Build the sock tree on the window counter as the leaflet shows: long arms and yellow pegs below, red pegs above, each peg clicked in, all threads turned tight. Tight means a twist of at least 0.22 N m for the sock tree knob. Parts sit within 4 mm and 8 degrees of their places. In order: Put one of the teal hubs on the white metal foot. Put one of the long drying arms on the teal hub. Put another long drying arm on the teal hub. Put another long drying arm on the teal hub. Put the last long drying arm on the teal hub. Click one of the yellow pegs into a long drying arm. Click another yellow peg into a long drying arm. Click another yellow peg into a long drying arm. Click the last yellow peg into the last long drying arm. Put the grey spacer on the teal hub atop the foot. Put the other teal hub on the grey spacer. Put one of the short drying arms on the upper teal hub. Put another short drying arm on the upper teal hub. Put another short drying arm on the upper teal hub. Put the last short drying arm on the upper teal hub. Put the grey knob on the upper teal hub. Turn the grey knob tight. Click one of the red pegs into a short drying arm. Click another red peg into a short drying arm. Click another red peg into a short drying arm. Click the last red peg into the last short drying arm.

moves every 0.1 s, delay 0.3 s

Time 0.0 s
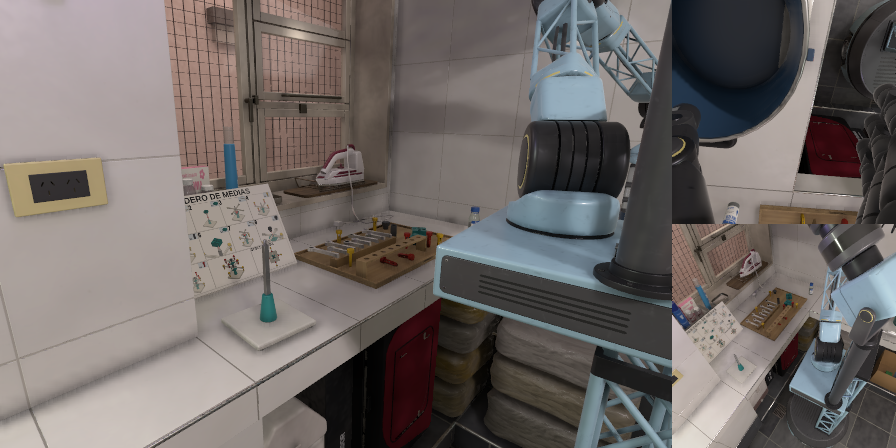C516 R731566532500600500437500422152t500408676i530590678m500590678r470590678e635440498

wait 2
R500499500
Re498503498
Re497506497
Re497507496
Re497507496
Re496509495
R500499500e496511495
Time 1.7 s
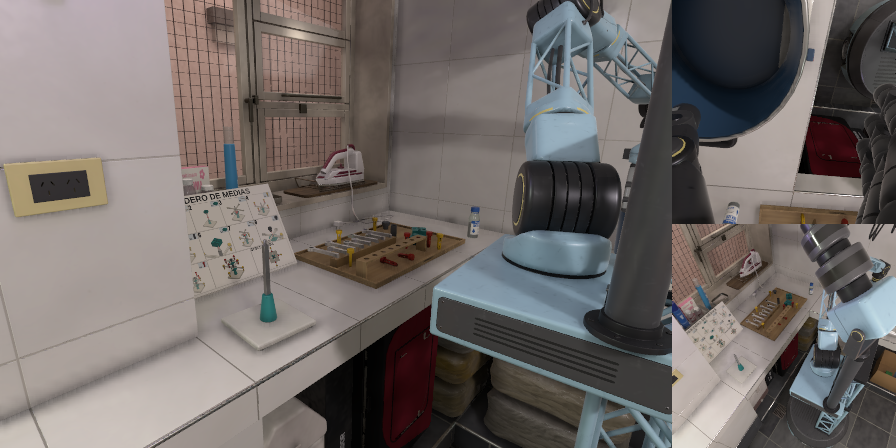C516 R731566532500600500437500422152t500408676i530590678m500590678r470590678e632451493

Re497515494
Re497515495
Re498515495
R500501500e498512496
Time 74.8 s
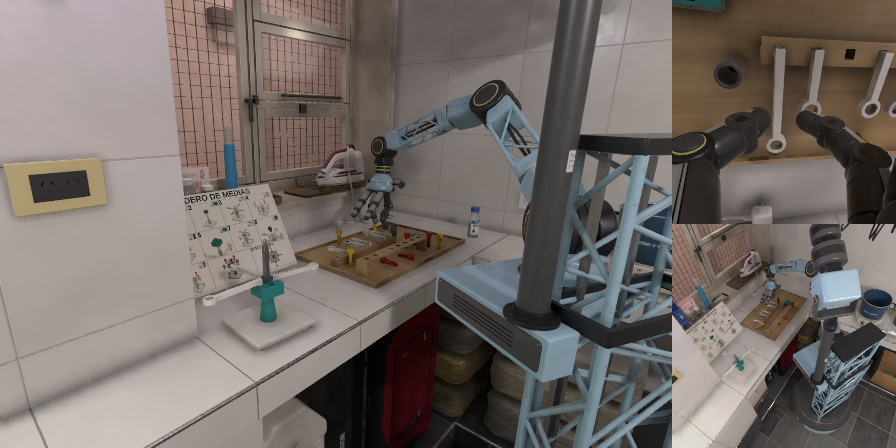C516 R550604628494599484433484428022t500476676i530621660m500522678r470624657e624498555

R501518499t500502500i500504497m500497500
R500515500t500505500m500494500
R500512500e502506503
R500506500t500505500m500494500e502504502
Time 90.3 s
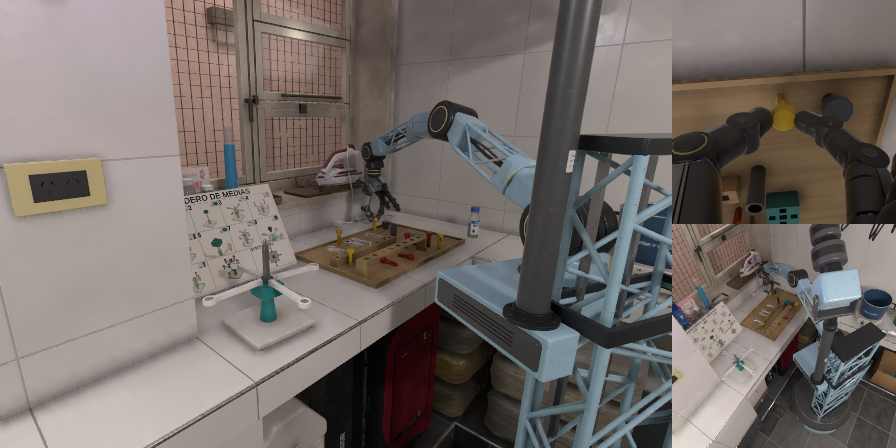C516 R549610661504600505575494565018t500478675i530619661m500519678r470619661e593511557

R500470500i500492505r500492505
R500469500i500492505r500492505
R500476500i500493504
R500485500i500493504r500494503
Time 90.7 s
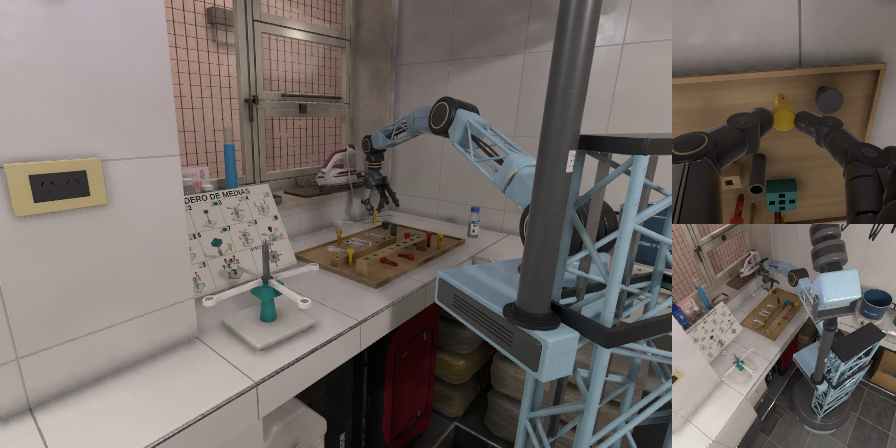C516 R549602661504600505575494565018t500478675i530611668m500519678r470611668e594508555

R500494500
Ri500495502m500472488r500495502
Rr500495502
Ri500497501r500495502
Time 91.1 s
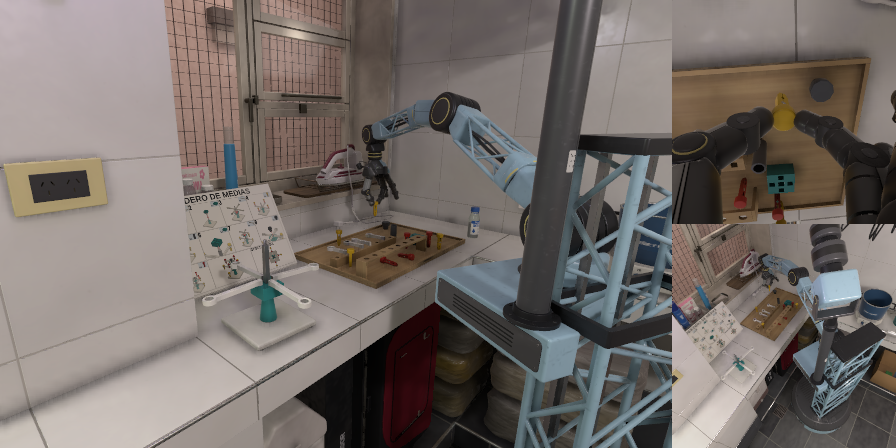C516 R549593661504600505575494565018t500478675i530602673m500519678r470602673e594505554

R500499500i500496502r500496502
R499494498
R496490493
R488489480
R478491467500500499500e497472483
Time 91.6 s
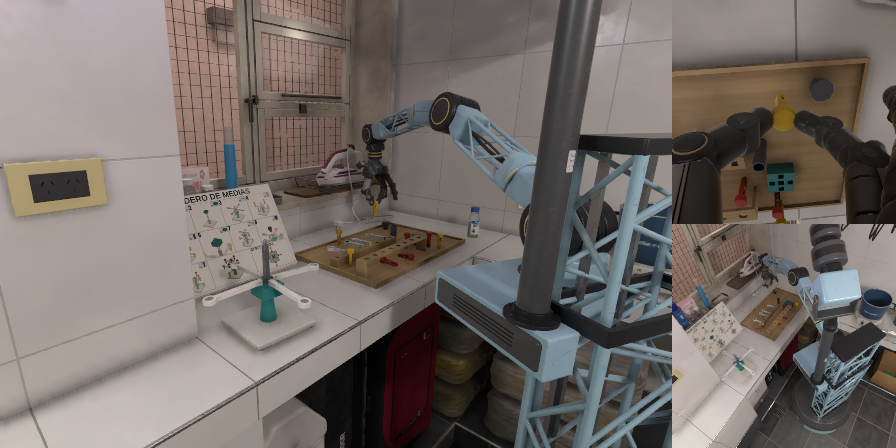C516 R549592661504600505575494565018t500478675i530596676m500519678r470596676e593505554

R470492455499499499500
R466493449m500473488
R465493447499499500500
R466492447
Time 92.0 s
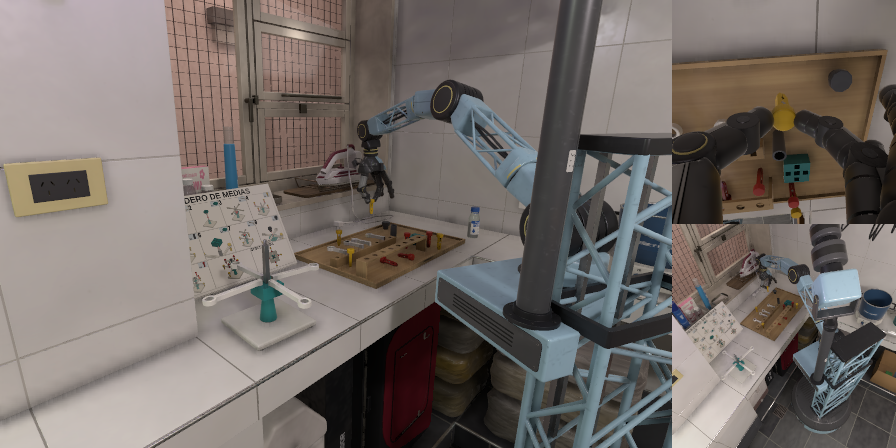C516 R542588650505600505575493566018t500478675i530594677m500519678r470595676e593497549

R466493447499499500500
R465493446
R465492447499499499500e489482476
R465493447
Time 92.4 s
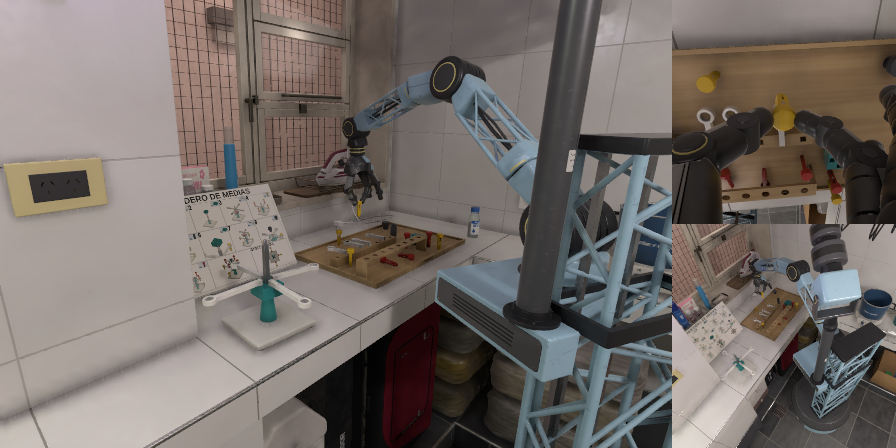C516 R527586628505600504574493567018t500478675i530594677m500519678r470595676e589483537

R465494447499499500500
R464493447
R465494447498499500500
R465495447
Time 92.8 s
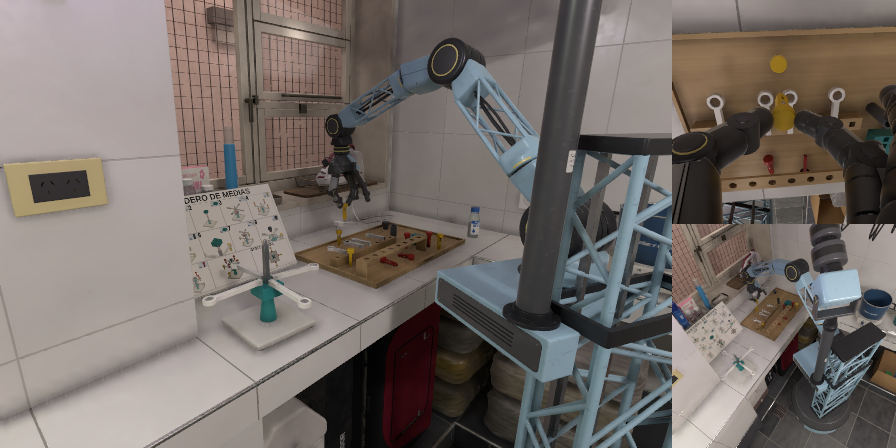C516 R512583605506600504573493567018t500478675i530594677m500519678r470595676e584474526

R465495447e488492481
R465494446499499499500e487493481
R466495447e486495481
R465496447499499500500
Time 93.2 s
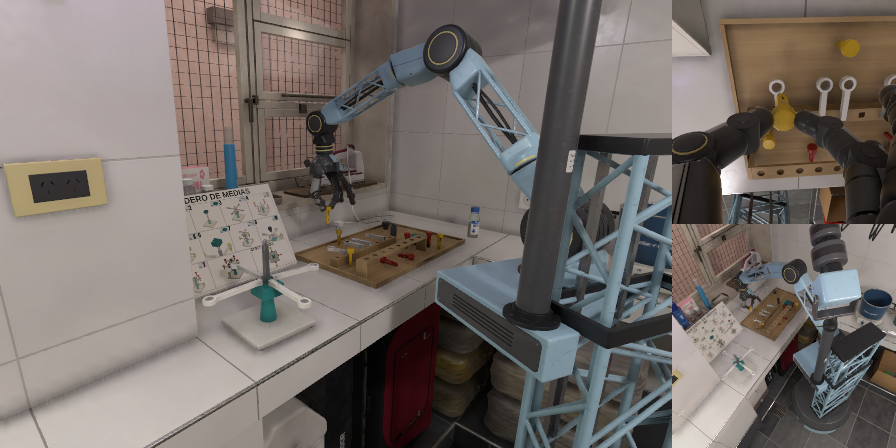C516 R497580582506600503573494568018t500478675i530594677m500519678r470595676e578469515

R465495447
R465495447499499500500
R464497447
R464497447499499500500
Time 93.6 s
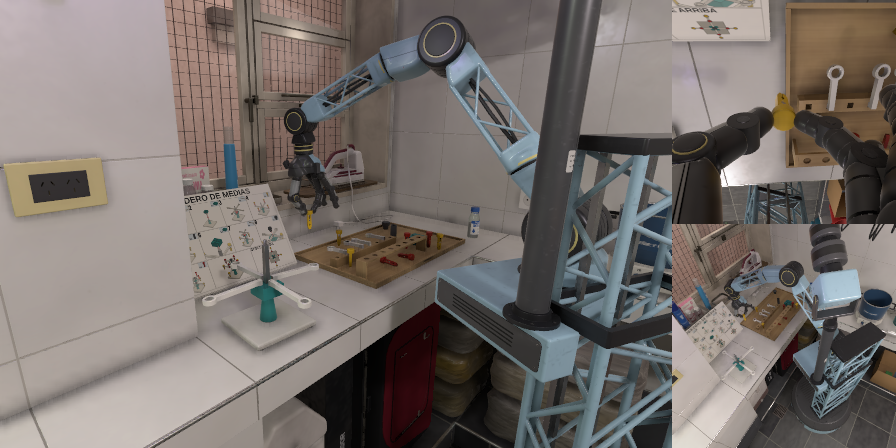C516 R482578559507600502572494569018t500478675i530594677m500519678r470595676e572466507

R465497447e481504485
R466497446499499500500e481506486
R465497447e479507484
R465496447499499500500e477508482
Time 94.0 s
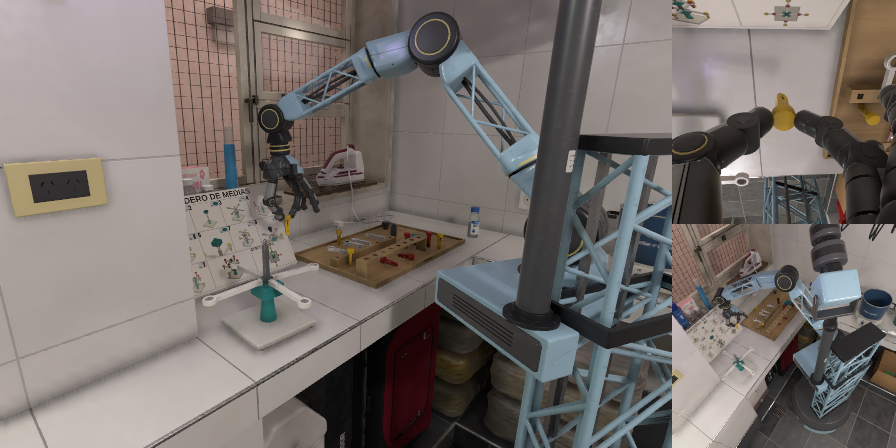C516 R466577536507600502571494570018t500478675i530594677m500519678r470595676e564466498

R465497446e476510482
R466498448e476512483
R469501453500499500500
R475505462
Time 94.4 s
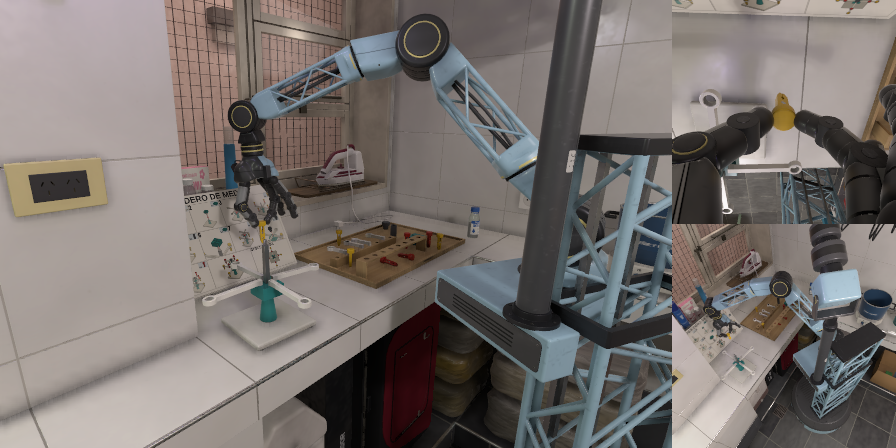C516 R451575513507600501570494571018t500478675i530594677m500519678r470595676e555469491

R485509477
R495512491
R499508499
hold
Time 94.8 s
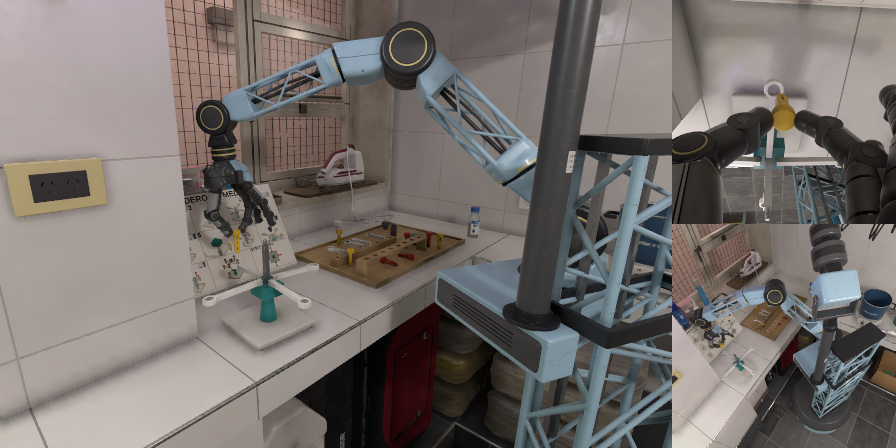C516 R439577495508600501570494572018t500478675i530594677m500519678r470595676e545474484

hold
hold
hold
hold
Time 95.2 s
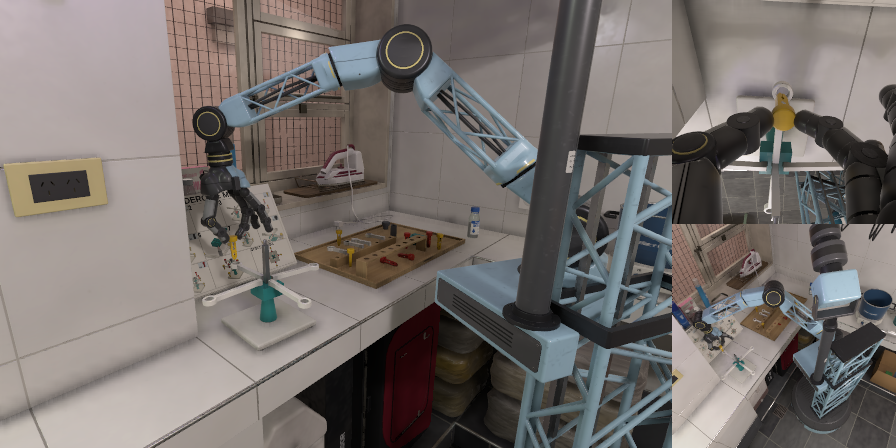C516 R438579494508600501570494572018t500478675i530594677m500519678r470595676e543476483

R502503501499500500500
R502507502
R502509502
R501509500
R501509499
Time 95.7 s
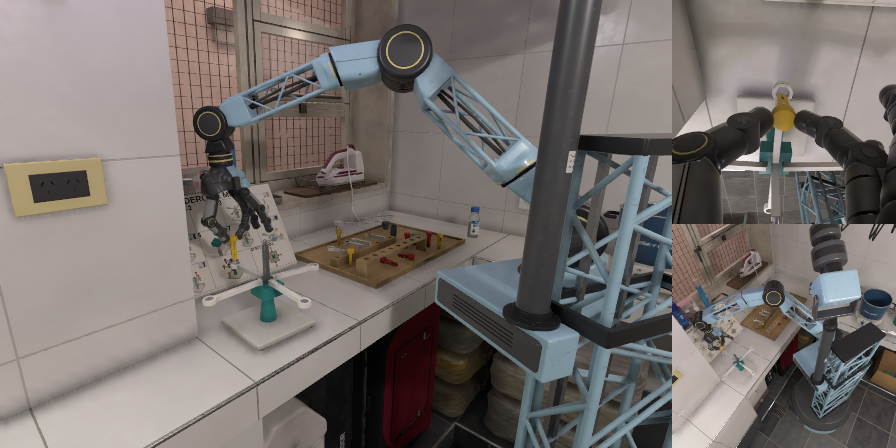C516 R438580494508600500570494572018t500478675i530594677m500519678r470595676e543476484

R501510499
R501510500499500499500
R500510501
R499511501498500499500
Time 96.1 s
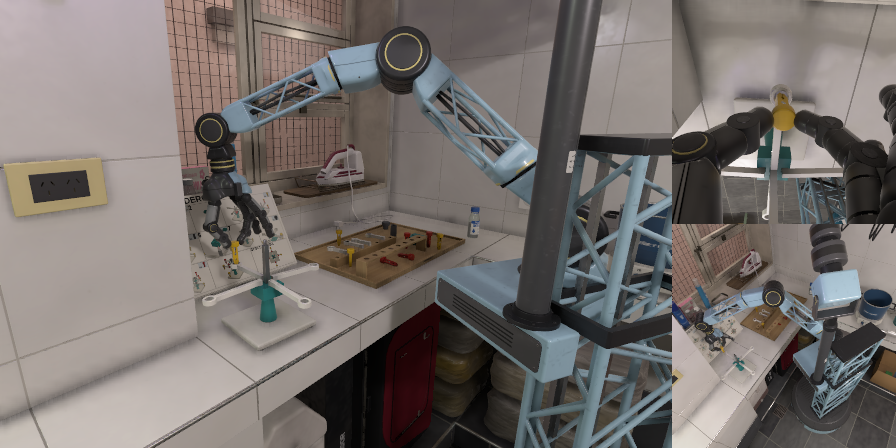C516 R439584494508600500570495572018t500478675i530594677m500519678r470595676e542477484

R499511501498500498500
R500510501
R501511500
R501511499
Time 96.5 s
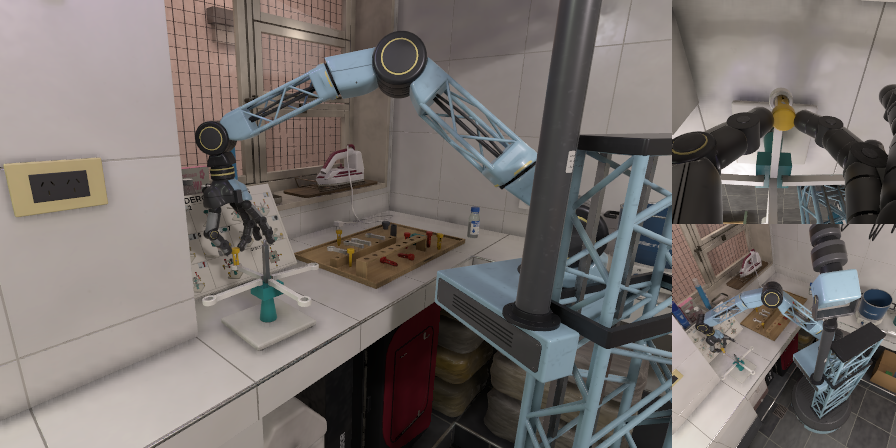C516 R439588494509600498569495572018t500478675i530594677m500519678r470595676e540479485

R501512499
R501513499
R502514499
R501514499e498505505
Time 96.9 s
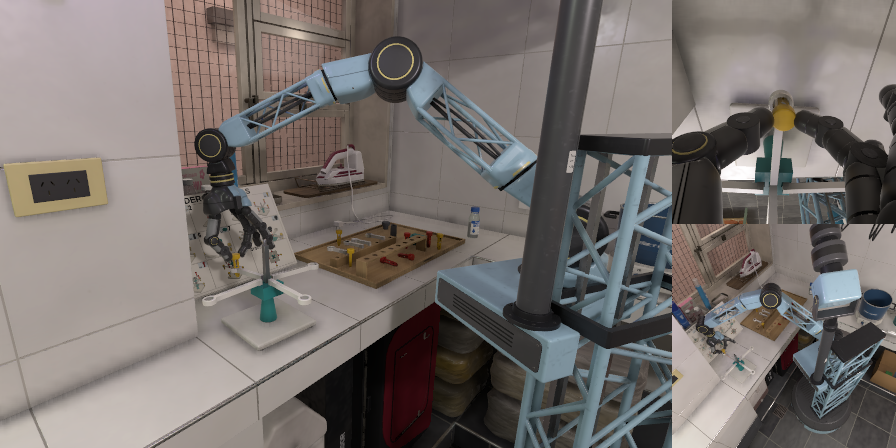C516 R439593494510599497569495572018t500478675i530594677m500519678r470595676e539482486

R501511499t500518493m500472487
R501507500
hold
hold
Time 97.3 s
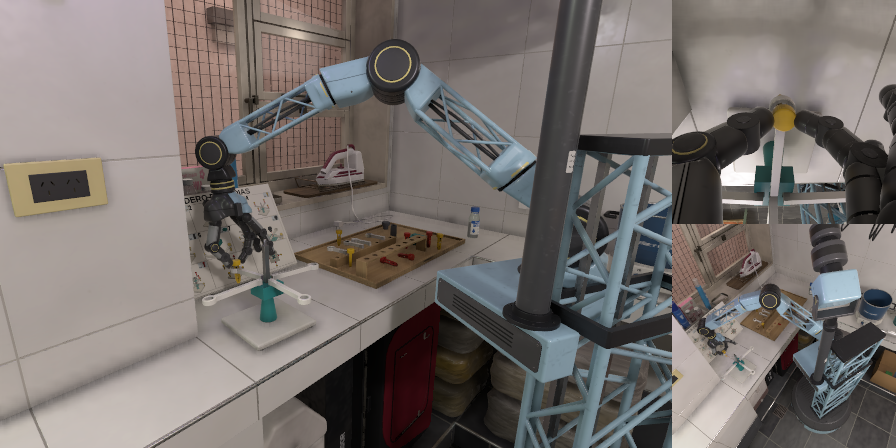C516 R439597494511599497569495572018t500479675i530594677m500519678r470595676e538483487

hold
R501505501
hold
hold
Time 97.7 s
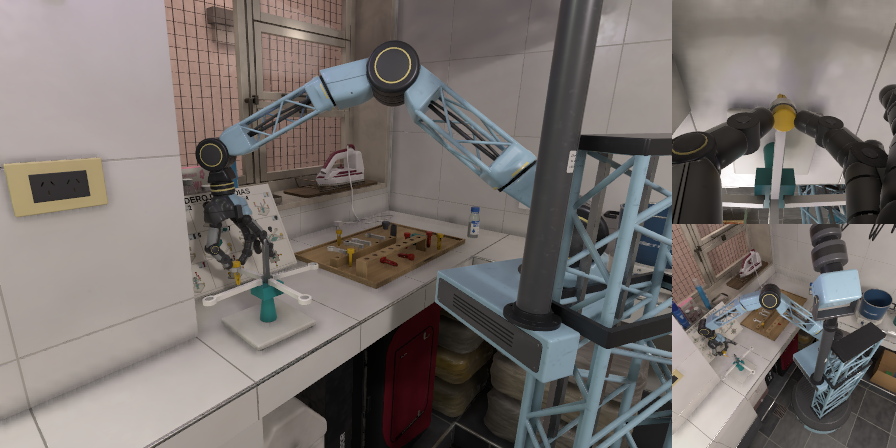C516 R439597494510599497569495572018t500479675i530594677m500519677r470595676e538483487

R501502500501500501500
R502497500503500503500
R503492499504500504500
R502489499504500503500
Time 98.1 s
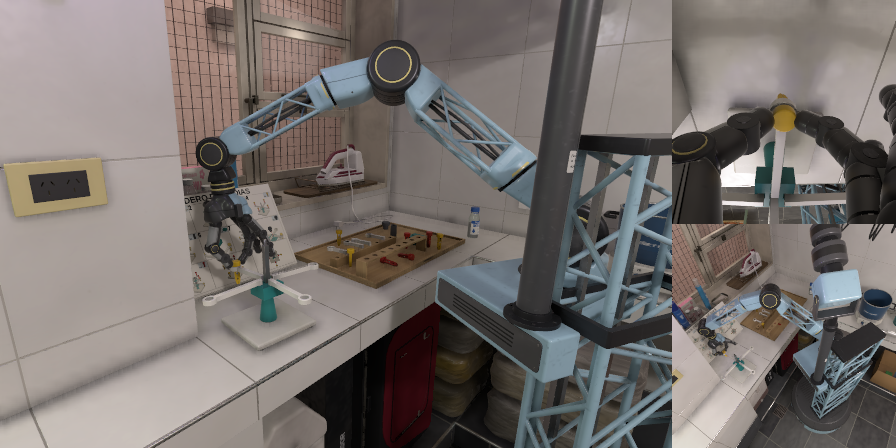C516 R439597494510599497569495572018t500479675i530594677m500520677r470595676e538483487

R501492499502500502500
R500497500
hold
hold
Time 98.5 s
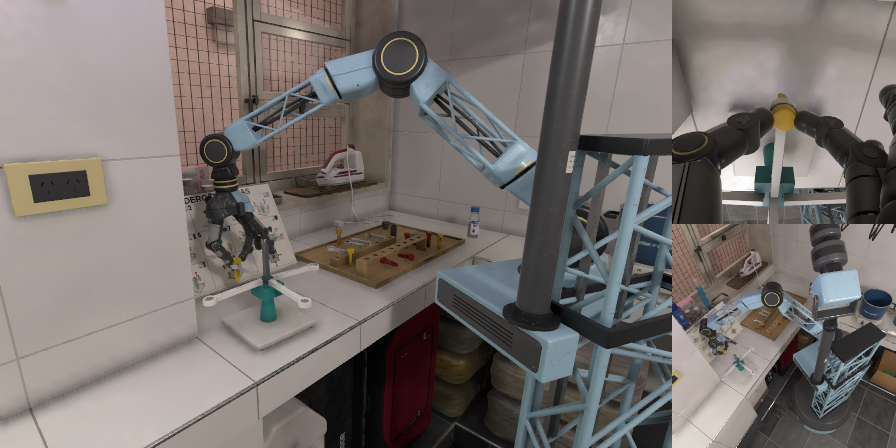C516 R440594493506600502570495571018t500478675i530594677m500519677r470595676e541478485

R500501500499500499500t500514495m500478491
R500504501498500498500t500505499m500492498
Rt500499500m500500501
Rm500501500
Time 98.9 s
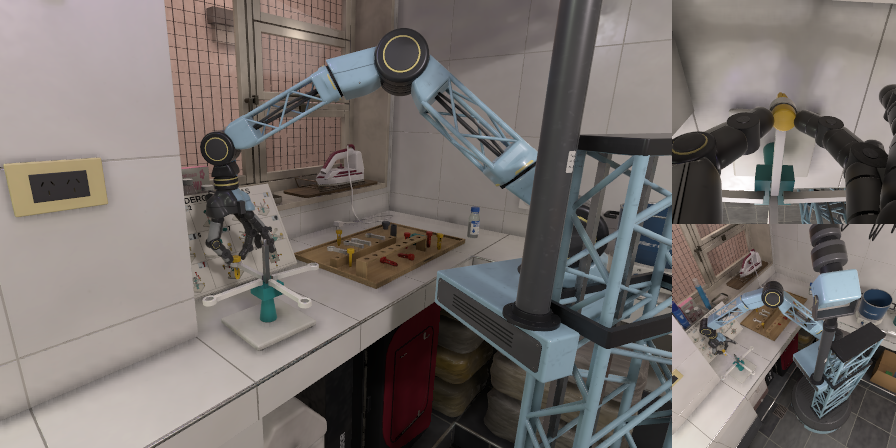C516 R440594493505600502570495571018t500478675i530594677m500519677r470595676e542478484

Rt500499499
R500499500m500500499
R500495500t500497500m500502499
R502487500t500493500i500510495m500507499r500510495
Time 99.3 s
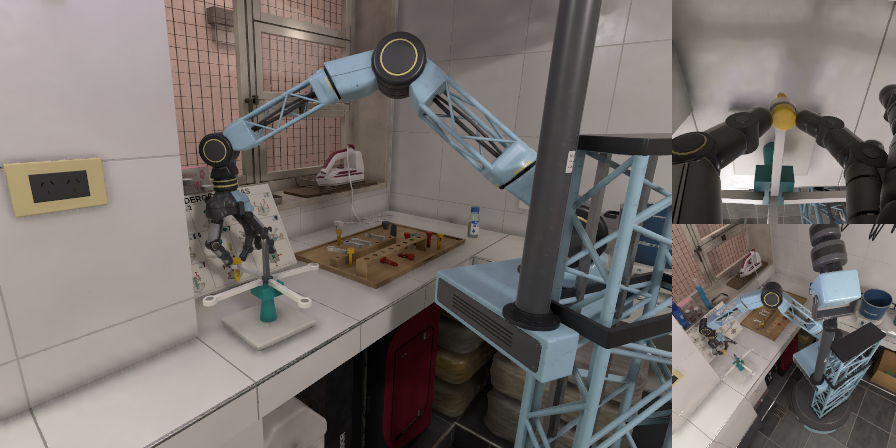C516 R440595494507600501570495571022t500477676i530594677m500521679r470595676e540479485

R507477505t500492501i500517491m500507500r500517491
R515471512t500498500i500523486m500502500r500520488
R529478524501499500500t500497500i500519487m500503500r500516489
R541491533i500513490m500502500r500514490
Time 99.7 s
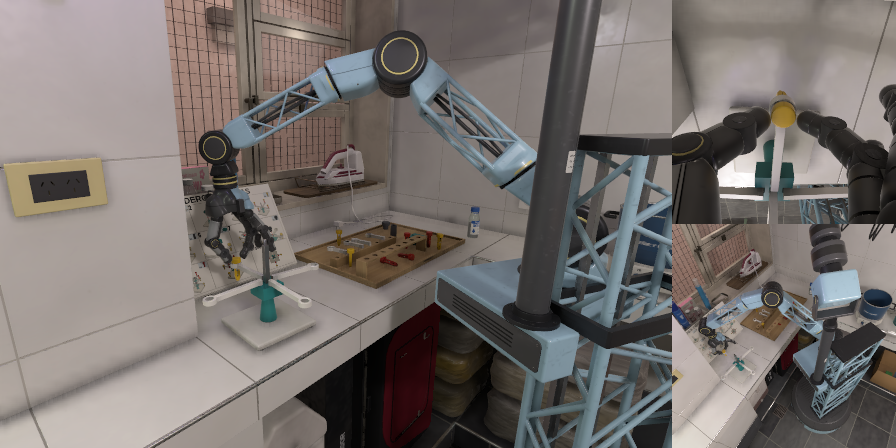C516 R440592494507600501570495571026t500474675i530596676m500524678r470596676e541478485

R547501537500498500500i500508493r500510492e534479515
R547504538500498500500i500505496
R547506538500498500500r500503497
R547507538501499500500
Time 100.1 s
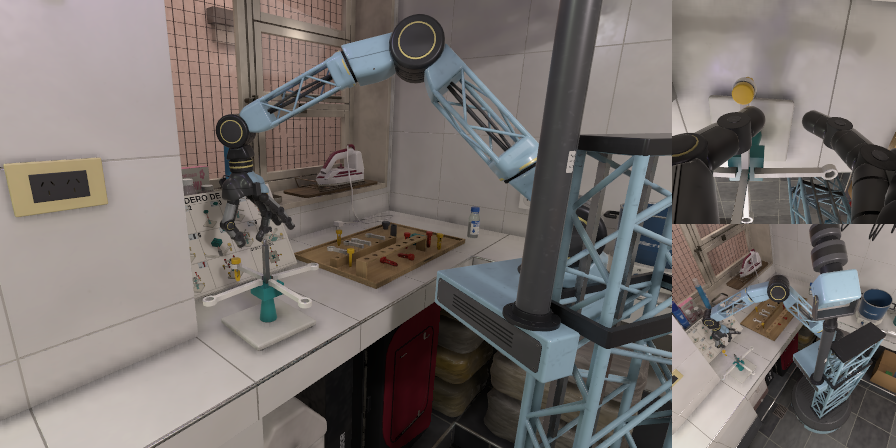C516 R451584503506600502569494572036t500469676i530619662m500528678r470618663e552469486

R547507538501499500500
R547508538501498500500
R547509538e526491512
R547510538501499500500e526493512
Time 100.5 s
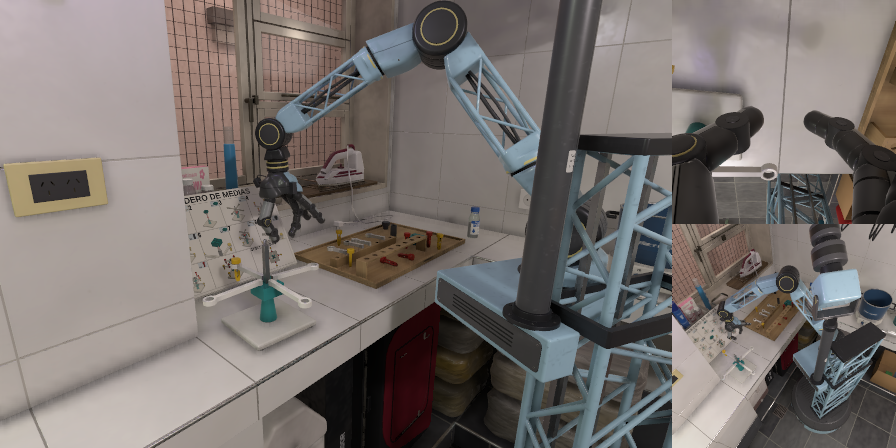C516 R471586519505600503567495574038t500468676i530625657m500529678r470624657e566462492

R547511538501499500500
R546512537501498500500
R546512537
R546513536500499500500
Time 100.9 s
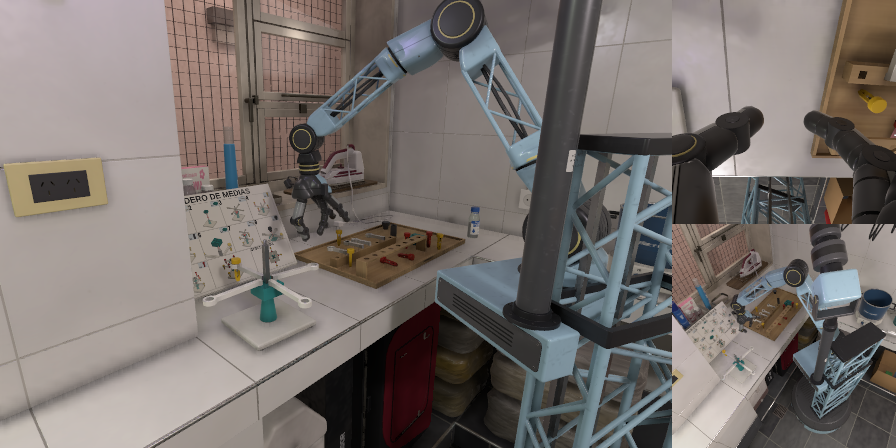C516 R491591535504600504565494575038t500468676i530624657m500529678r470624657e577457496

R539514530501499500500
R530516524501499500500
R517516513
R507514506
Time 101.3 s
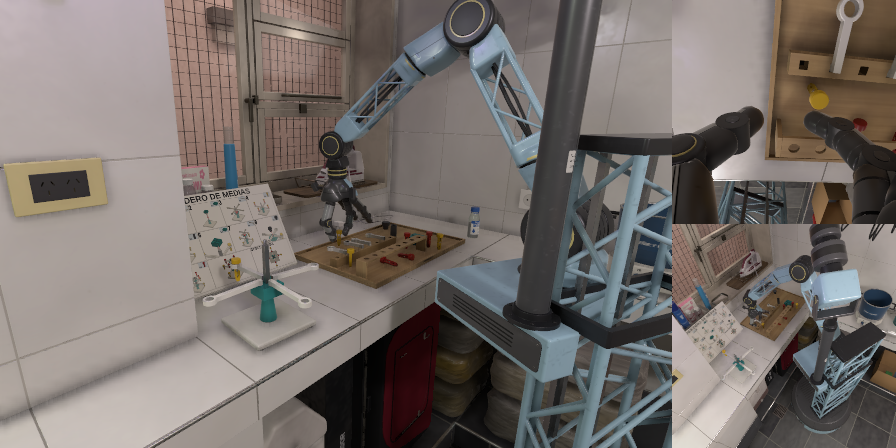C516 R511596551504600504564494577038t500468676i530624657m500529678r470624657e586456500

R501508500
hold
hold
hold
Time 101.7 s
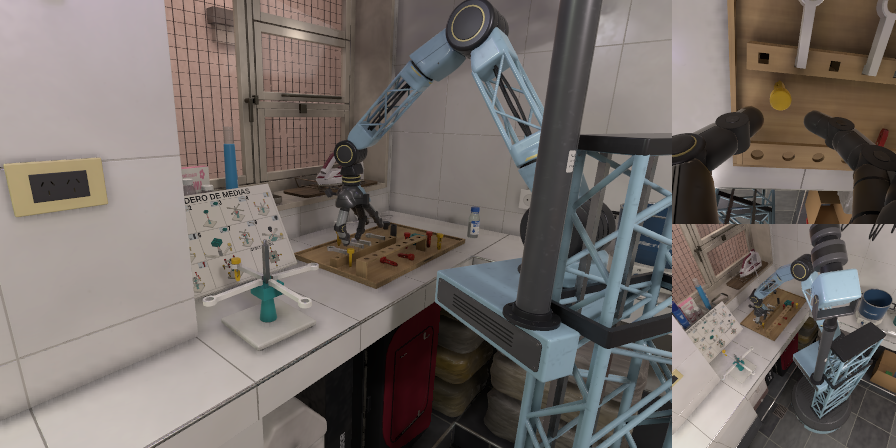C516 R520603558504600505563494577038t500468676i530624657m500529678r470624657e588457504

R499504500
R498508501e497505507
R497512501e496506509
R498514500t500501500m500499500
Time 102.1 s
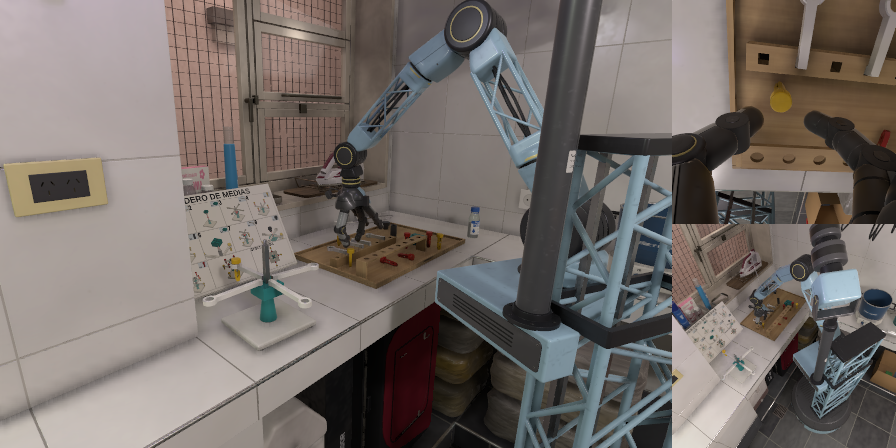C516 R519603558504600505563494577038t500468676i530624657m500529678r470624657e588457504

R499513499t500504500m500496500
R500510500t500508500m500492500
Rt500511500m500490500
Rt500502500m500497500r500500501
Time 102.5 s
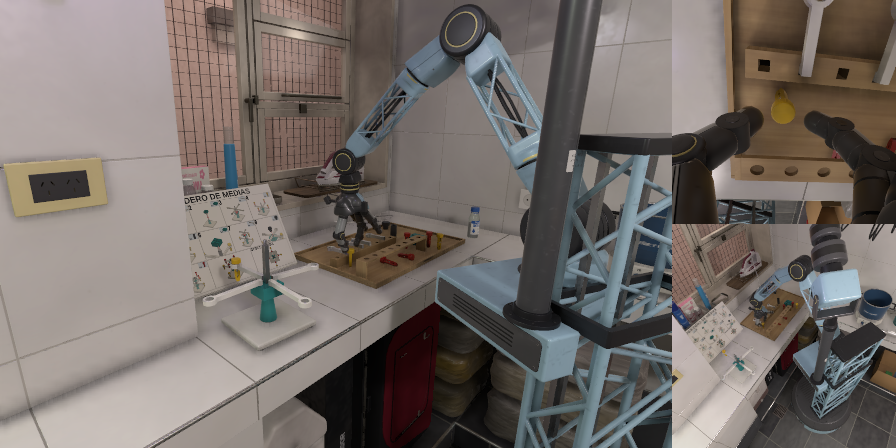C516 R519609558504600505563494577037t500469676i530624657m500529678r470624657e586460507

Rt500508498i500497502m500488496r500496504
Rt500514495i500494505m500478491r500493506
Rt500518493i500492506m500473488r500493506
Ri500492506m500475489r500492506
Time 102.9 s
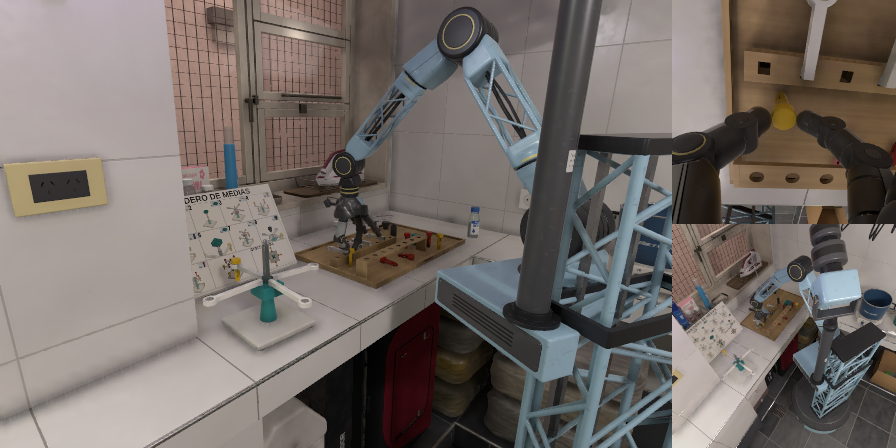C516 R519610558504600505563494577023t500476676i530624657m500522678r470625657e585461508

R500496500t500518493i500492506m500474489r500492506
R500490500i500492505r500492506
R500481500i500492505r500492505
R500474500i500492505r500492505
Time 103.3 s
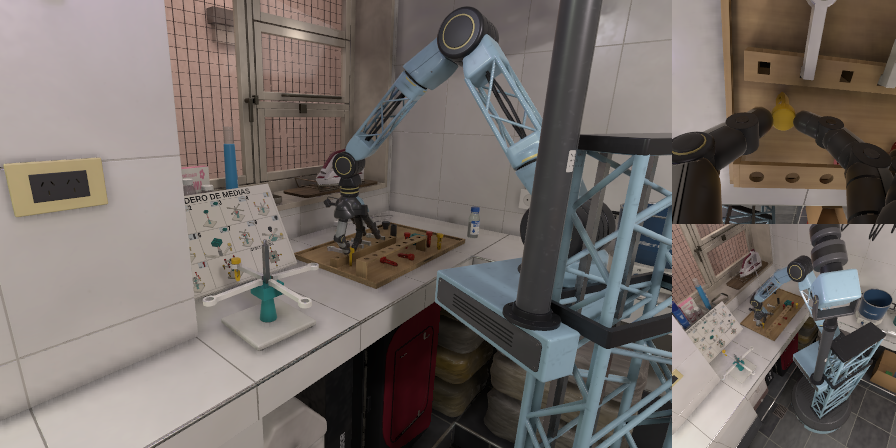C516 R519610558504600505563494577018t500478675i530615664m500519677r470616664e585461508

R500470500i500492505r500492505
R500470500i500492505r500492505
R500476500i500491504
R500485500
